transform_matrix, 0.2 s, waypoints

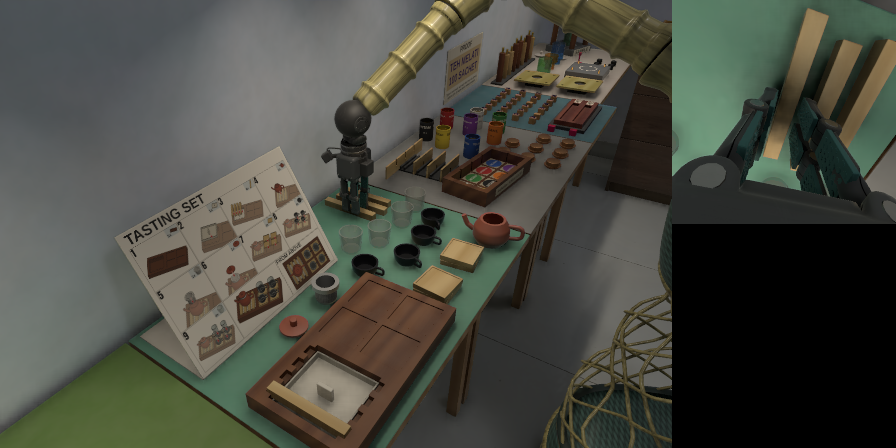R 815 -288 783, 0 0 -100, -47 -88 0, 25. Camera 679 811 1460, 14 -82 -56, -99 -14 -4
matrix: 0.883 -0.470 0.001 0.815 -0.470 -0.883 -0.002 -0.288 0.002 0.002 -1.000 0.783; gripper: 0.025

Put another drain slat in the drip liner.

matrix: 0.883 -0.470 0.002 0.815 -0.470 -0.883 -0.002 -0.288 0.002 0.001 -1.000 0.783; gripper: 0.014
